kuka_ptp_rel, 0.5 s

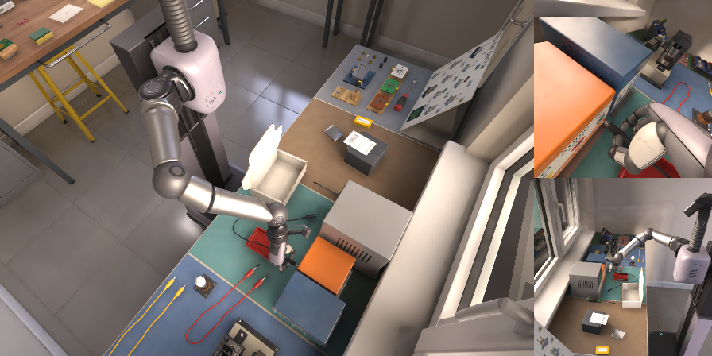R joints 94 45 53 83 63 58 -30, 585 -271 44, 36 27 -89, 6 -96 -27, 1, tips 15 29 91, 15 48 91, 6 38 53, -8 37 46. Torso joints 807. Base. Camera 705 -504 1003, -32 40 -86, 83 56 -4

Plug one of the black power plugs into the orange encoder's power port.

PTP_REL {A1 0.04, A2 -0.40, A3 0.08, A4 -0.86, A5 1.60, A6 0.51, A7 -1.92}
GRIP(0.0)
